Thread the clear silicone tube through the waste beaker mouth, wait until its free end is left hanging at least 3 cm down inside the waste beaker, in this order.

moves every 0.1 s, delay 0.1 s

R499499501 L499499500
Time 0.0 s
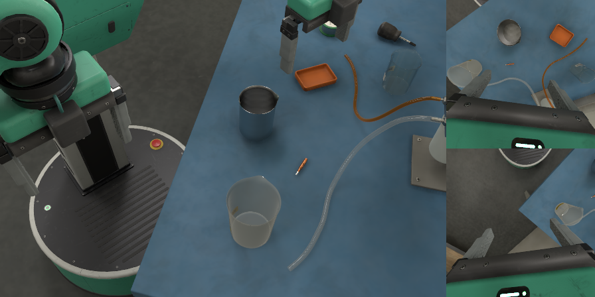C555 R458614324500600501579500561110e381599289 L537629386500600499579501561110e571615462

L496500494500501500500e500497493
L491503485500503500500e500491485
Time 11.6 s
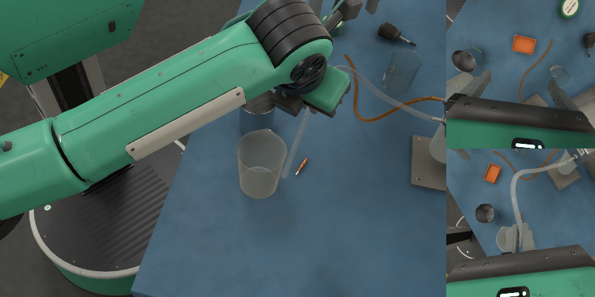C555 R532631363531587538579499438007e432604308 L554636416500600500593500538110e562608505

R488498539513512489500
R492500527508508493500
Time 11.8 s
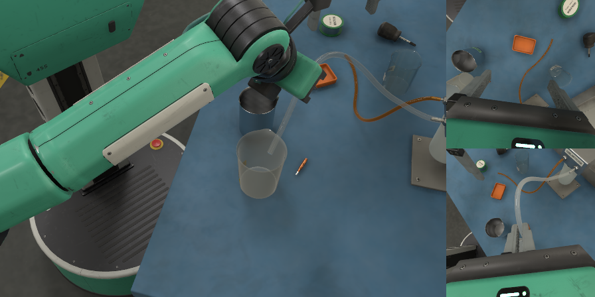C555 R529630374546577544570500428007e425610303 L554636416500600500593500538110e562608505

R496500514504504496500
R498500505
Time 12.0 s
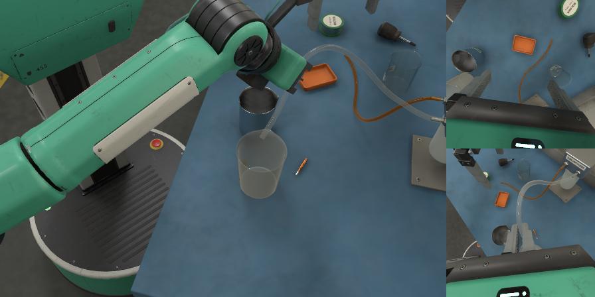C555 R528630378549575545568500426007e425610303 L554636416500600500593500538110e562608505

hold
hold
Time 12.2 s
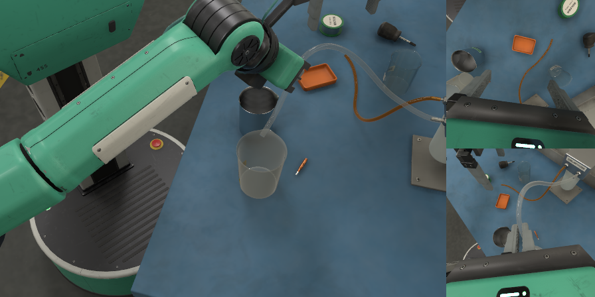C555 R528630378550574545567500426007e424611303 L554636416500600500593500538110e562608505

R497508498503500497500
R497516497506500493500
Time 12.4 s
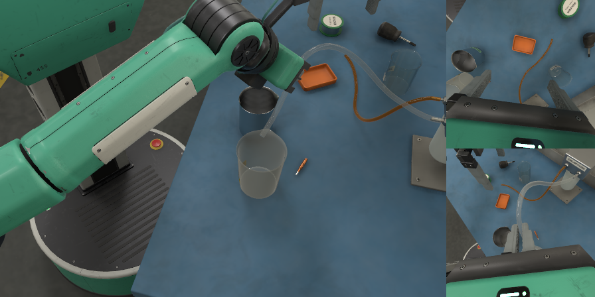C555 R528630378550574545567500426007e424611303 L554636416500600500593500538110e562608505

R495523494508500491500
R493525492507500492500
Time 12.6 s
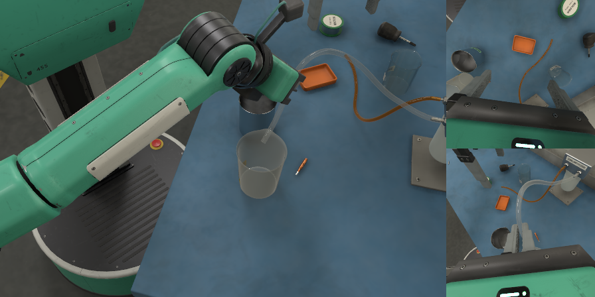C555 R527636377555567550567500426007e419620300 L554636416500600500593500538110e562608505

R491527491506500493500
R490526491505500494500
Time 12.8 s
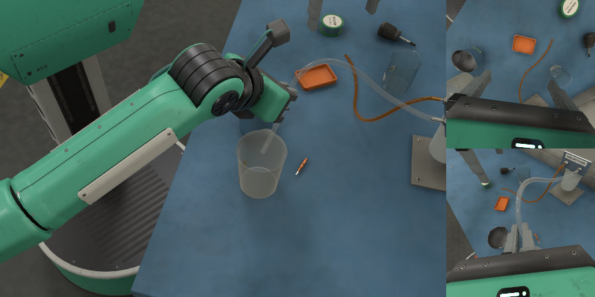C555 R526642374559561553567500426007e414628299 L554636416500600500593500538110e562608505

R490526490504500495500
R491525490504500496500e480523497
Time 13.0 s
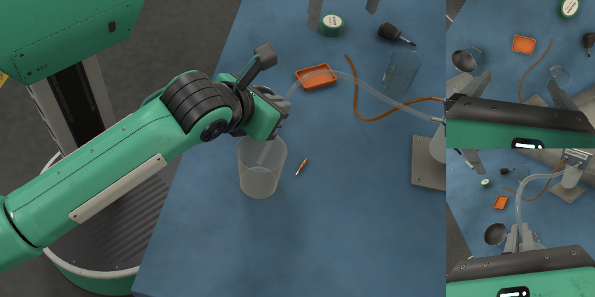C555 R524646373560558554567500426007e412631298 L554636416500600500593500538110e562608505

R492522492503500497500e482520498
R493517493502500497500e487517500
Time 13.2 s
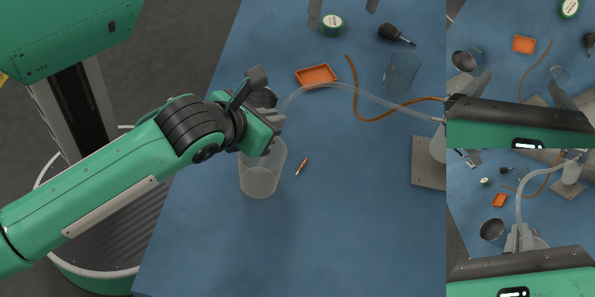C555 R523652371562555556567500426007e407636297 L554636416500600500593500538110e562608505

R495509497
hold
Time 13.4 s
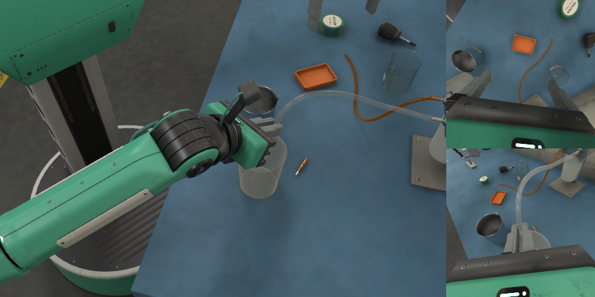C555 R522655369563553557567500426007e404640297 L554636416500600500593500538110e562608505

hold
hold
R498499500501500500537
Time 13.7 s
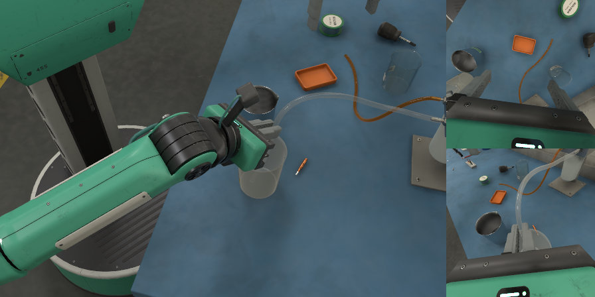C555 R522655369563553557567500426007e404641297 L554636416500600500593500538110e562608505

R498498500
hold
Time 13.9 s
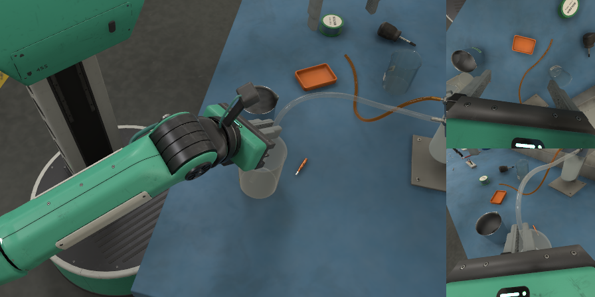C555 R521655369563553557567500426017e404641297 L554636416500600500593500538110e562608505

hold
R496495498498500502500
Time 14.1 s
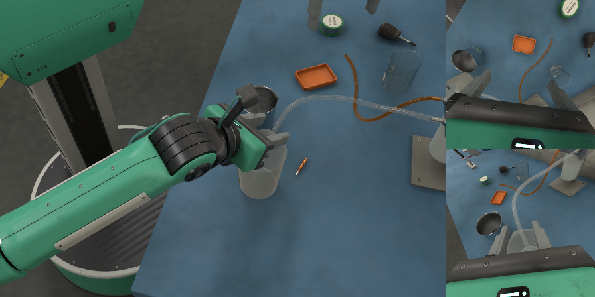C555 R521655369563553557567500426044e403641297 L554636416500600500593500538110e562608505

R490488492494500505500
R484477486490500510500
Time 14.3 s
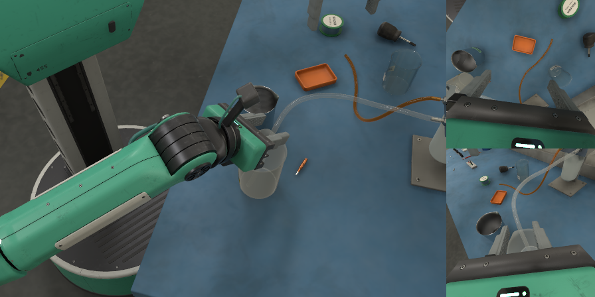C555 R521655369562554556567501426044e404640297 L554636416500600500593500538110e562608505

R479466483486500515500
R479459483484500519500
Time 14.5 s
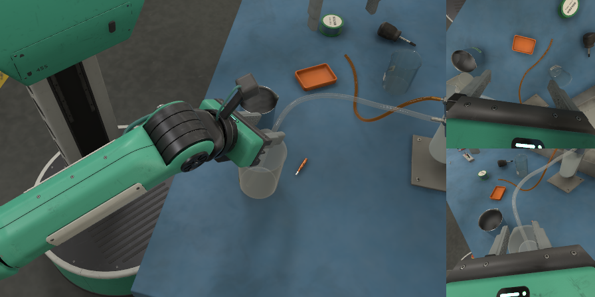C555 R517649365557565551567500426044e404626294 L554636416500600500593500538110e562608505

R482457486483500520500
R487462490485500517500
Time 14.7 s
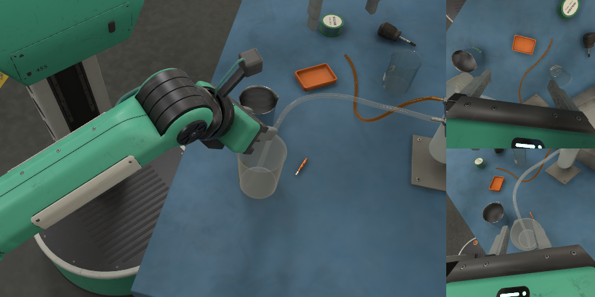C555 R514642362549575545567500426044e406619294 L554636416500600500593500538110e562608505

R490471493488500513500
R493482496493500508500
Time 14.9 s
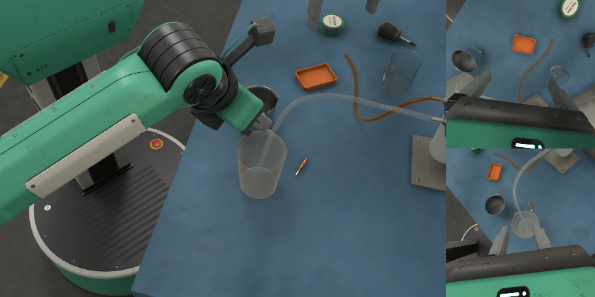C555 R511634360539585535567500426044e410607295 L554636416500600500593500538110e562608505

R496492498497500504500
R498498499
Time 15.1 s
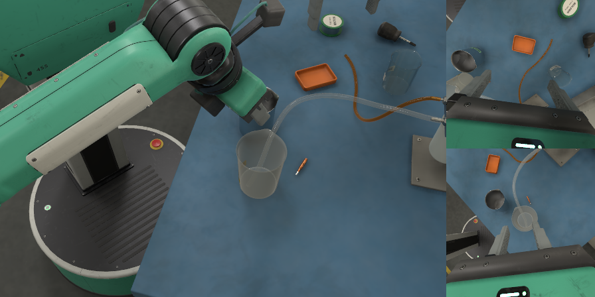C555 R510630359533589530567500426044e412601297 L554636416500600500593500538110e562608505

hold
hold
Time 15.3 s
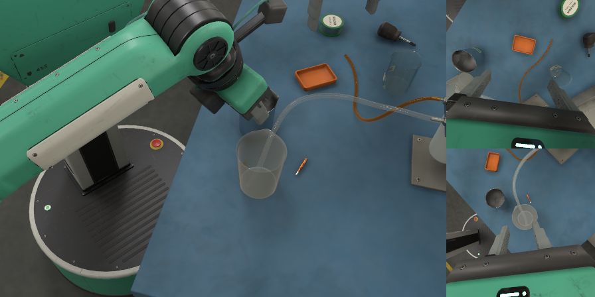C555 R510630359532590530567500426044e412601297 L554636416500600500593500538110e562608505

hold
hold
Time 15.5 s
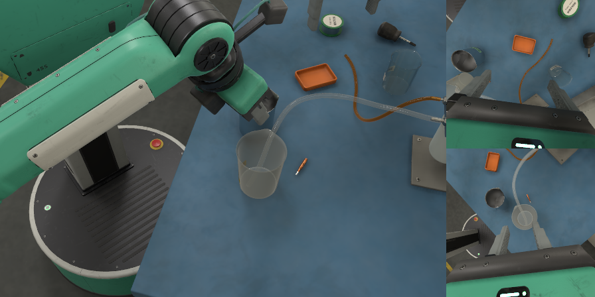C555 R510630359532590530567500426044e412601297 L554636416500600500593500538110e562608505

hold
hold
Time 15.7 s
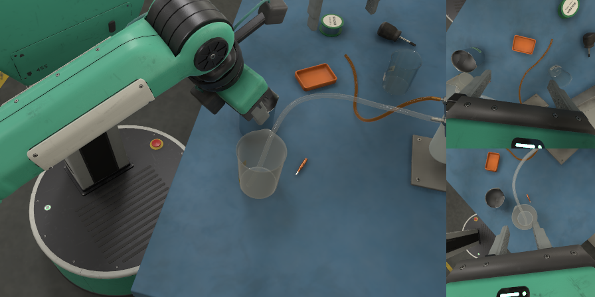C555 R510630359532590530567500426044e412601297 L554636416500600500593500538110e562608505

hold
hold
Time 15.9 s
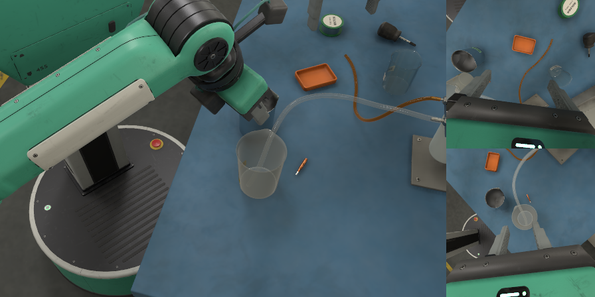C555 R510630359532590530567500426044e412601297 L554636416500600500593500538110e562608505

hold
hold
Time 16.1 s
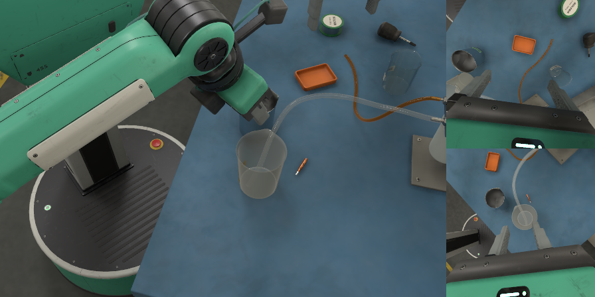C555 R510630359532590530567500426044e412601297 L554636416500600500593500538110e562608505

hold
hold
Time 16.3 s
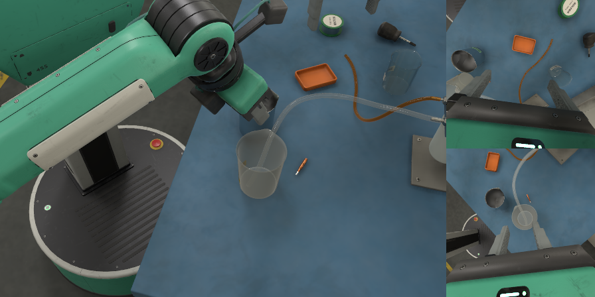C555 R510630359532590530567500426044e412601297 L554636416500600500593500538110e562608505

hold
hold
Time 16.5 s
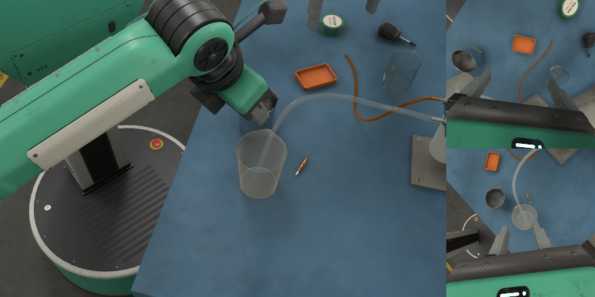C555 R510630359532590530567500426044e412601297 L554636416500600500593500538110e562608505

hold
hold
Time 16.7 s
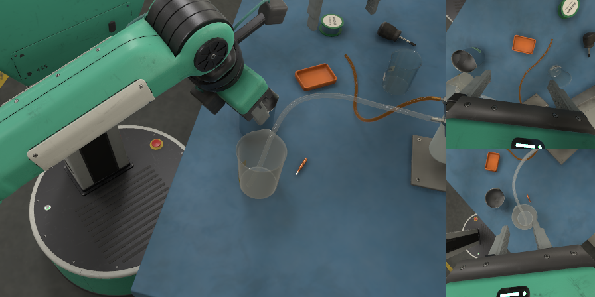C555 R510630359532590530567500426044e412601297 L554636416500600500593500538110e562608505

hold
hold
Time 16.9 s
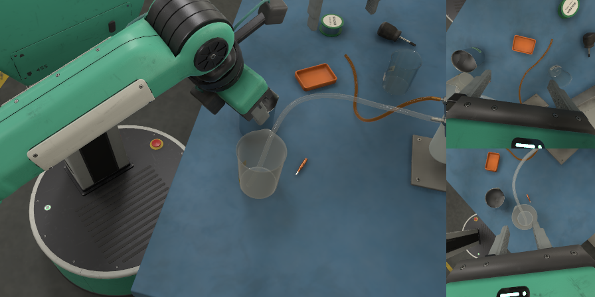C555 R510630359532590530567500426044e412601297 L554636416500600500593500538110e562608505

hold
hold
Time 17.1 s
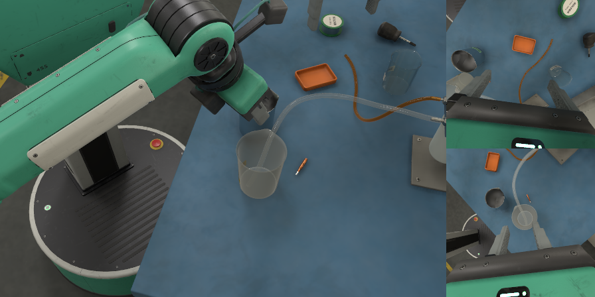C555 R510630359532590530567500426044e412601297 L554636416500600500593500538110e562608505

hold
hold
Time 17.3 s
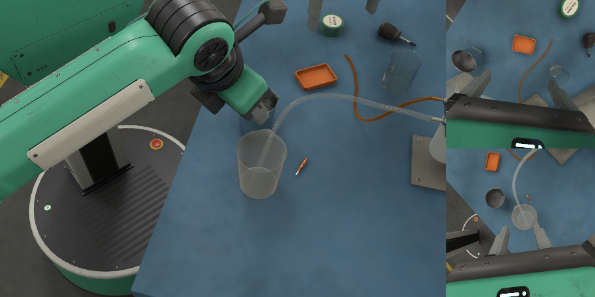C555 R510630359532590530567500426044e412601297 L554636416500600500593500538110e562608505

hold
hold
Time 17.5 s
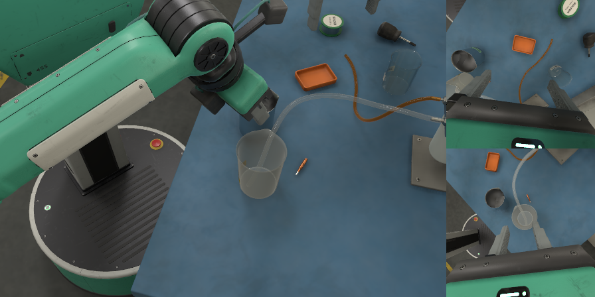C555 R510630359532590530567500426044e412601297 L554636416500600500593500538110e562608505

done
